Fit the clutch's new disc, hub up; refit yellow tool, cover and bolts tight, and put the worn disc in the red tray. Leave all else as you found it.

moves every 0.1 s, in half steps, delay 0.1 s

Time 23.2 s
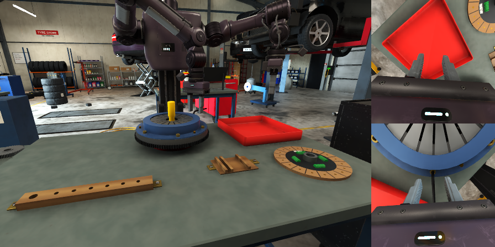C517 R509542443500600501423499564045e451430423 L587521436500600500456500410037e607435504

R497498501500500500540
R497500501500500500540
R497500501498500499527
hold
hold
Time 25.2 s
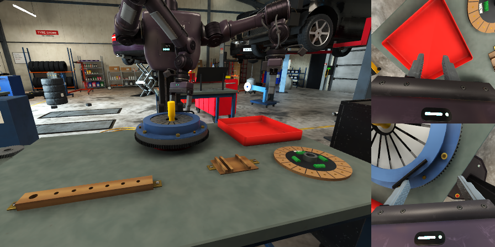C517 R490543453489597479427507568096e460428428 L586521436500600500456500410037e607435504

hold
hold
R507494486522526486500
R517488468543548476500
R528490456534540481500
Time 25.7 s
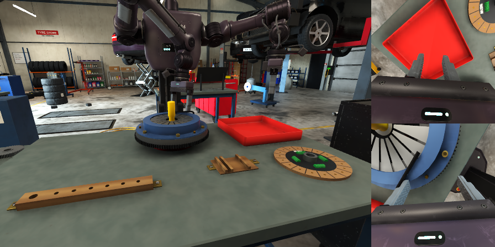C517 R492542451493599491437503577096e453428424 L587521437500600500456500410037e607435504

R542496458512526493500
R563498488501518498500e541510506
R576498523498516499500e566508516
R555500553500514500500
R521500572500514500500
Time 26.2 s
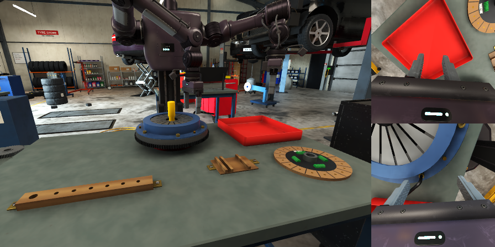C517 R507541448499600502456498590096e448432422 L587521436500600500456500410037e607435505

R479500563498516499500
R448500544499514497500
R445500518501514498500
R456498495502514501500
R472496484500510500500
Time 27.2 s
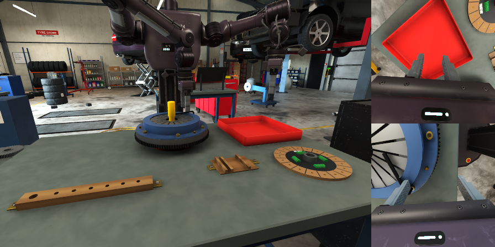C517 R498541451500600502483498599096e442434419 L586521436500600500456500410037e607435504

R569502491500516500500e552512512
R573500533500516500500e570514520
R544498561500514500500
R507498570499514497500
R462500551499514497500
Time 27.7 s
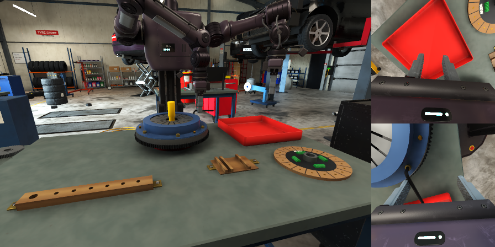C517 R514541455499600502498498600096e455437423 L587521436500600500456500410037e607435504

R433500519501514498500
R438498477500516500500
R461496443500516500500
R505496434500516500500e476492495
R547498443500514500500e519496507
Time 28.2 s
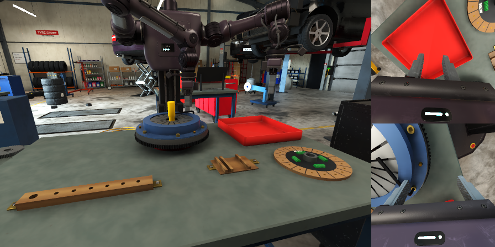C517 R503541450501600502515498599096e444438419 L586521436500600500456500410037e607435504

R572500484500514500500
R575500529500516500500
R545500559500516500500
R503500568498514499500
R461500548499514497500
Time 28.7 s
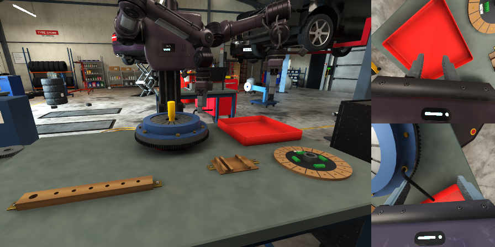C517 R517541457500600502529498596096e457441423 L587521436500600500456500410037e607435504

R432498516500514500500e459498483
R436496476502516501500e443494480
R462496444500516500500e446492483
R507498435500514500500e477496493
R546498440500514500500e517500506
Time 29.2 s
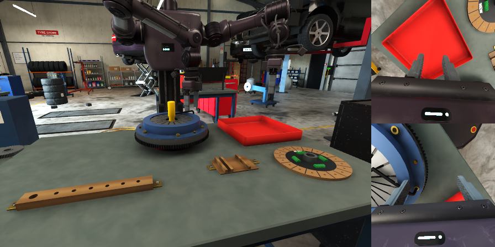C517 R507541449501600502542498591096e446440419 L586521436500600500456500410037e607435504

R563500470500516500500
R559500502500516500460
R520498501497508501460
R476496480497502501460
R453496469498500499500
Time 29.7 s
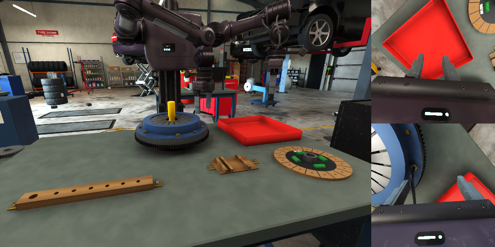C517 R517541444500600501551499586096e453442421 L587521436500600500456500410037e607435505

R453498469498500499500
R471500482497500501460
R490500497499500502460
R501498503499500502460
R501498503500500500460
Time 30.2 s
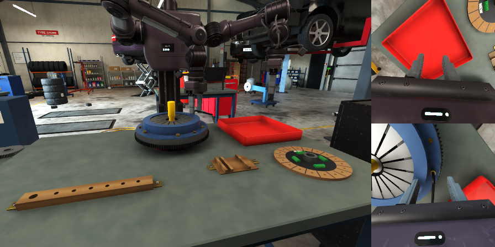C517 R509541439500600500551500586056e445441419 L586521436500600500456500410037e607435504

R496498503500500500460
R493500501500500500465
hold
hold
hold
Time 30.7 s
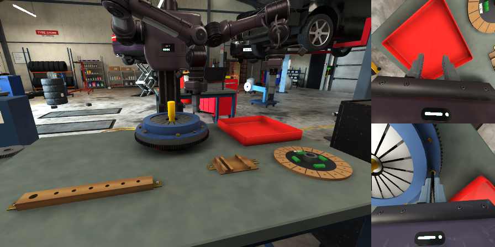C517 R509541439500600500551500586005e445441419 L586521436500600500456500410037e607435504

R499498506499456497500e503484504
R499498511499410493500
R497498512499396493500e499472506
R497498512500398496500e503470508
R496498509499396497500e508470511
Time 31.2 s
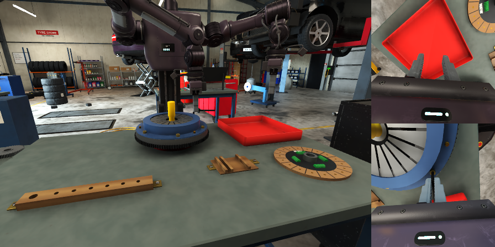C517 R509541440504600501490500600005e445436420 L586521436500600500456500410037e607435504

R496498509500402500500e511474510
R496496505500440500500e508486506
R496494503
R497492501
R497492501
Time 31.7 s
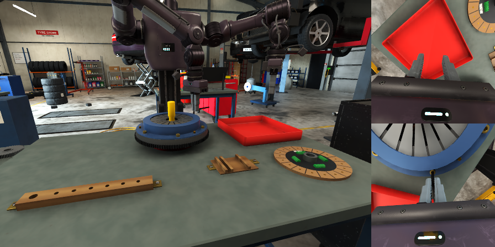C517 R509540442503600503438500579005e447430422 L587521436500600500456500410037e607435504

R497490501
R492486507500492500500
R466476535500458500500
R433470561500420500500e469454510
R408478558500404500500e460448514
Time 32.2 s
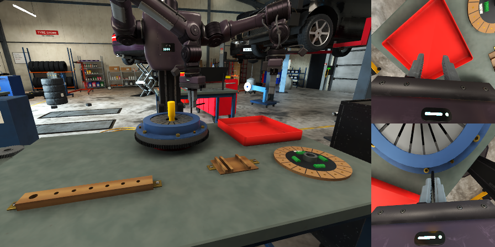C517 R504536446502600503422500563005e444427422 L587521436500600500456500410037e607435504

R396492537500402500500
R394498509500402500500
R401500488502408501500
R439500489502442501500
R479500497e491490505
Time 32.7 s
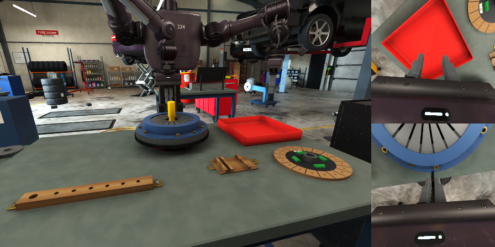C517 R478534451499600504402500479005e428416425 L586521436500600500456500410037e607435504

Re505494503
hold
hold
hold
hold
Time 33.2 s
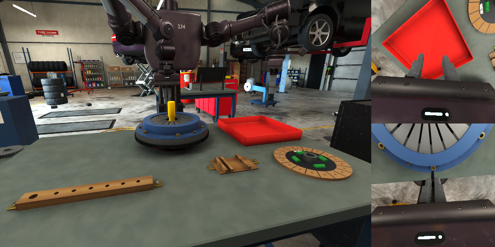C517 R477534451499600504403500476005e427415426 L587521436500600500456500410037e608435504

R496498503
hold
R499498502
hold
hold
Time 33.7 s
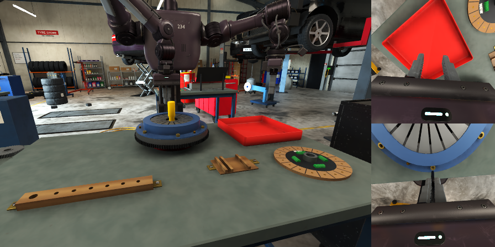C517 R477534451499600504403500476005e427415426 L587521436500600500456500410037e607435504

R496516500518500504500
R496532498534500507500
R497530496531500506500
R497520496518500504500
R497510501
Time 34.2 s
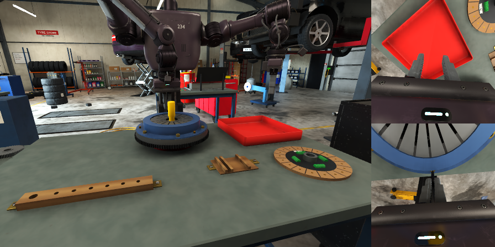C517 R477540450494597524403500476005e425421422 L586521436500600500456500410037e607435504

R498504504
R498502499
R498502495498500499500
R497502496488498497500
R496502503477496493500
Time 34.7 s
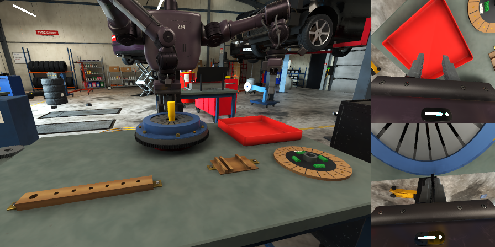C517 R477541450494597524403500476005e426423422 L587521436500600500456500410037e607435505

R497502505470502492500
R497502507474510494500
R497500505486506498500
R496500503496498500500
R496500503
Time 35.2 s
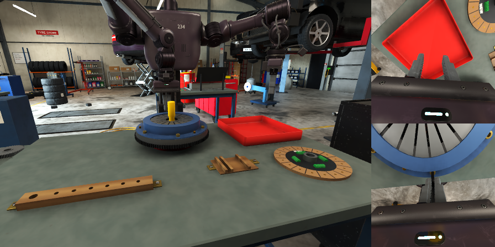C517 R477541451499600504402500478005e429421423 L587521436500600500456500410037e607435504

R496500503500498500500
hold
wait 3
R497500505
Re507496503
hold
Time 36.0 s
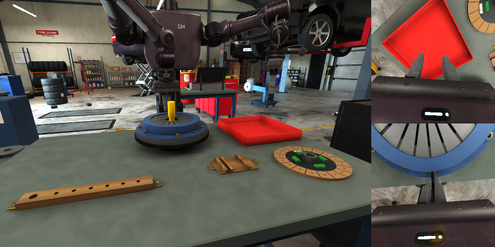C517 R477542451499600504403500477005e430421423 L587521436500600500456500410037e607435504

hold
hold
R496502503500496500500
R496504503500486500500
R495502502502456501500
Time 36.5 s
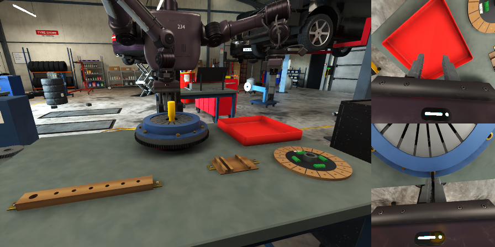C517 R477542451499600503403500474005e431420423 L586521436500600500456500410037e607435505

R493500501502424501500
R491500500500408500500e519480511
R492500498501402498500e521474517
R493500497502400501500
R495500497500408500540
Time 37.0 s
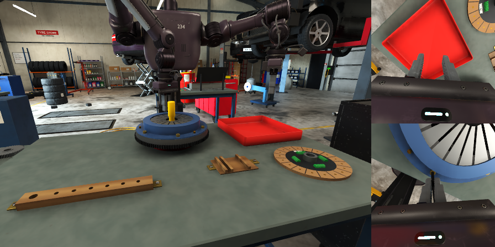C517 R475542450497600502449500414005e436414427 L586521436500600500456500410037e607435504

R496500498500444500540
R497500501502480501540
R498500504502496501540
R497498501500500500540
R498498499498502499540
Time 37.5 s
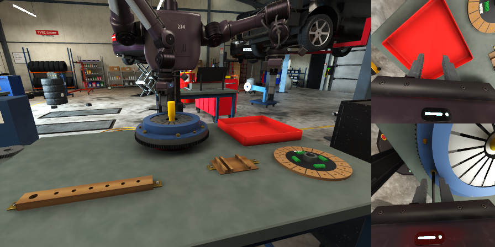C517 R475542450495600501482500402030e438413428 L586521436500600500456500410037e607435504

R497500501500502500540
R496500503500500500540
R497498501500500500540
R499498502500500500528
hold
